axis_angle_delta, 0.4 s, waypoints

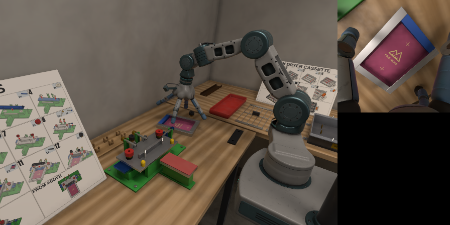R 564 -148 79, 9 2 -100, 21 -98 0, 160, tips 0 -93 157, 124 0 138, 0 93 158, -124 0 138. Base. Camera 78 683 551, 50 -75 -44, -82 -57 5

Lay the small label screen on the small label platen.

position: 0.4 -0.5 -6.0; rotation: -0.47 -0.87 -0.13 0.6; index: 0.0 0.0 0.0; middle: 0.0 0.0 0.0; ring: 0.0 0.0 0.0
